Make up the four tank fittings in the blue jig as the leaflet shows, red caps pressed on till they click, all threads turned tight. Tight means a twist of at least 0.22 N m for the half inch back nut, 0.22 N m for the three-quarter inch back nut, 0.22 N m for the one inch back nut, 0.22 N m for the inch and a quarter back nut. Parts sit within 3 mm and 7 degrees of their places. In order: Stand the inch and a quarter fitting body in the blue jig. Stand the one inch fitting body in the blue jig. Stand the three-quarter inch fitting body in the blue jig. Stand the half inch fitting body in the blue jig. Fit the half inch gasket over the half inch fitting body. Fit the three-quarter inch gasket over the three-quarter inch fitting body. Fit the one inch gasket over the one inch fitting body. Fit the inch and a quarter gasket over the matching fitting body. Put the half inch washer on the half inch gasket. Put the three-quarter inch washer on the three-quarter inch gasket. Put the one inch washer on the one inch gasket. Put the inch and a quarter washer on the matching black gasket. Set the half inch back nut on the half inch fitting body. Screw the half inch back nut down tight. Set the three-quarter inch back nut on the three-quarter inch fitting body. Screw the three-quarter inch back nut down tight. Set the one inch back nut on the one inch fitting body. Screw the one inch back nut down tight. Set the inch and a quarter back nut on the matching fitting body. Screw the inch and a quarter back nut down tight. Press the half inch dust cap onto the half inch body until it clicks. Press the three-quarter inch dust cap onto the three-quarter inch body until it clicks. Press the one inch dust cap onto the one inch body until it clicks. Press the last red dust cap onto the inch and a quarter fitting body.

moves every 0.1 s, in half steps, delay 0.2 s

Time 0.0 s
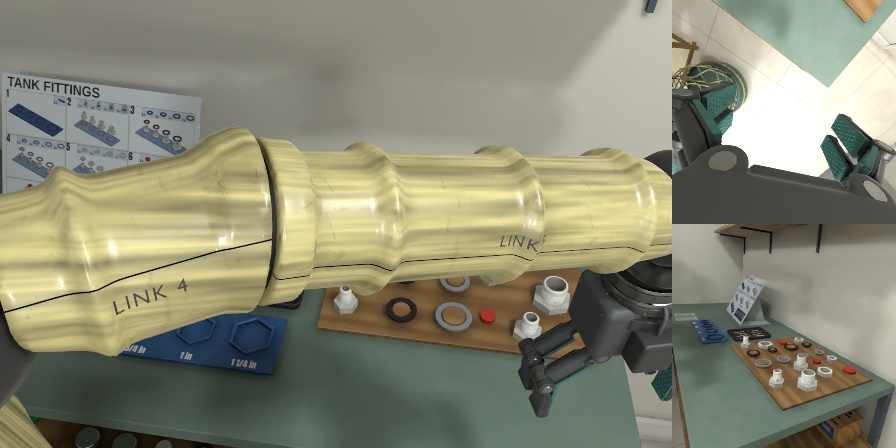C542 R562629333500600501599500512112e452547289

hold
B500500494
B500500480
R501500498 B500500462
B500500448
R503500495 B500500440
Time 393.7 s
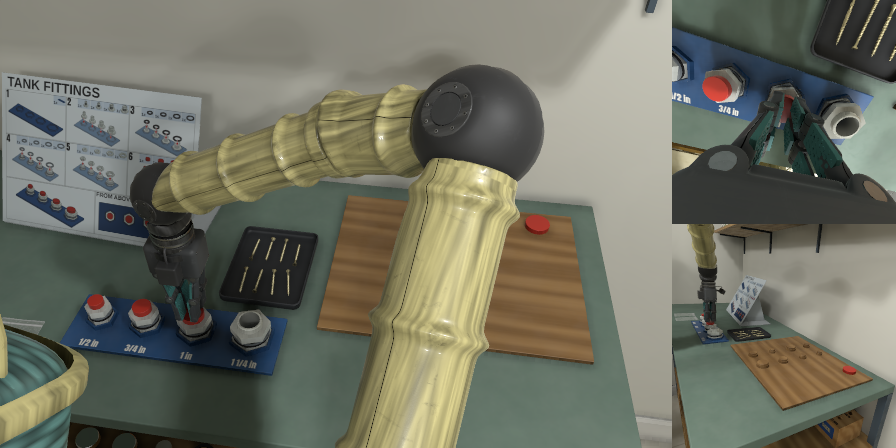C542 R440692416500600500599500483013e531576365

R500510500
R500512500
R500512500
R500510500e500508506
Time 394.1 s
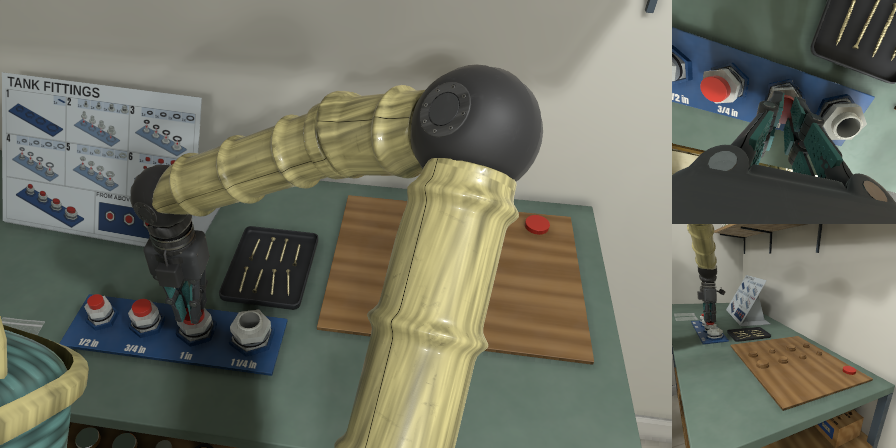C542 R440694416500600500599500483013e531576365

R500516500e499510509
R500520500e496510508
R500526500e495510510
R500530500e493512511
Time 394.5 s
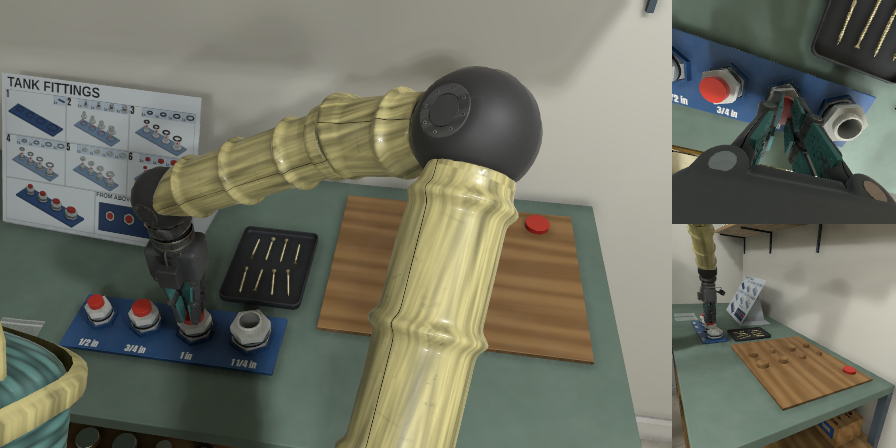C542 R440694416500600500599500483013e531577365

R500532500e494512513
R499534498
hold
R499502503
hold
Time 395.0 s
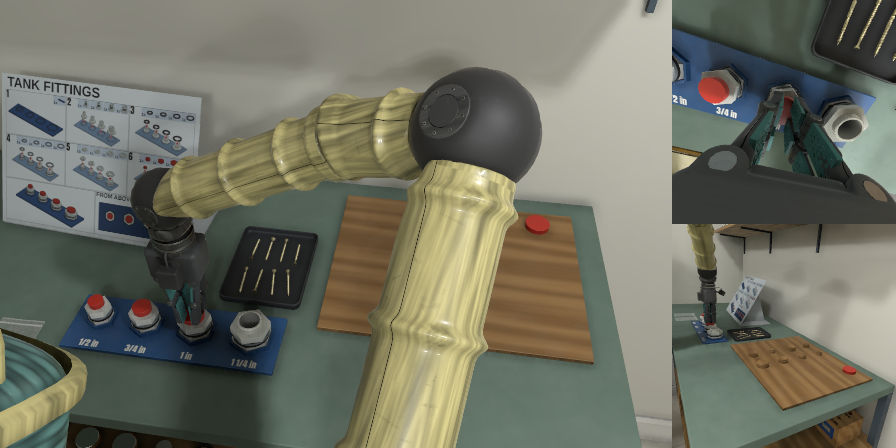C542 R440694416500600501599500483013e531577365

hold
hold
hold
hold
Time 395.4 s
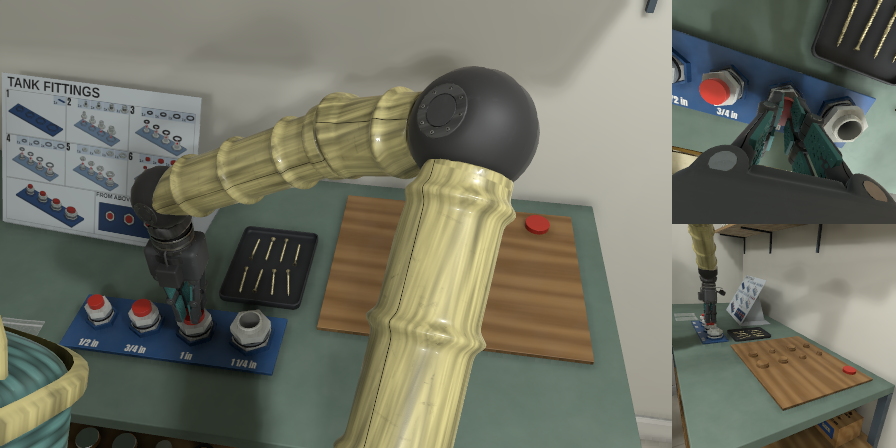C542 R440694417500600500599500483013e530577365

R503492497
R511480501500500500540
R534474512500500500540e533498484
R558476522500500500540e551506482
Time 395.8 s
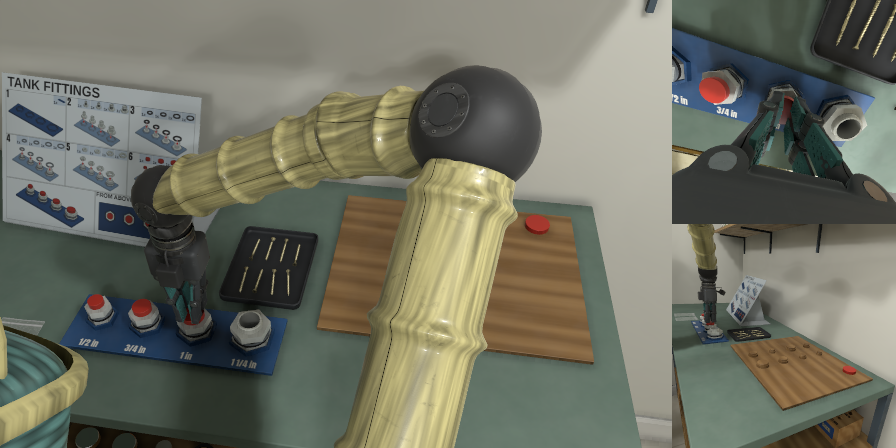C542 R440693417500600500599500483013e531577365

R583488531500500500535e563512480
R595496537e569518480
R600498539e569522480
R602498539e566522477
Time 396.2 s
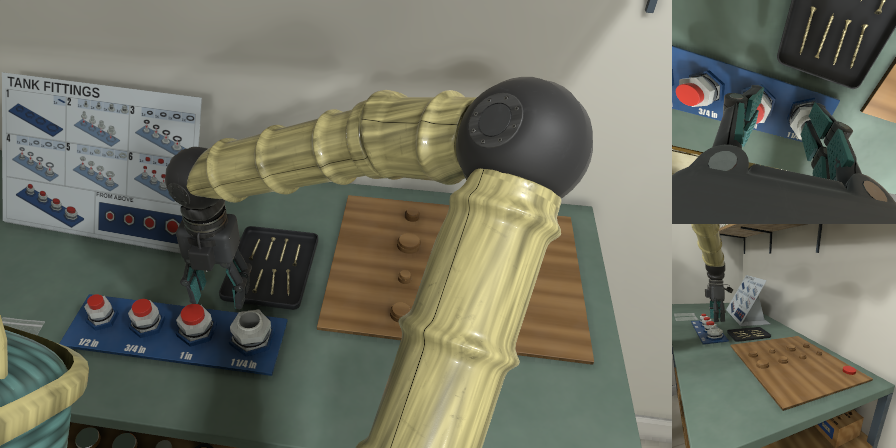C542 R454689422499600500599501483062e541577361

R600498539e562522477
R600498539e558522478
R600500539e554522477
R600500539e550524479
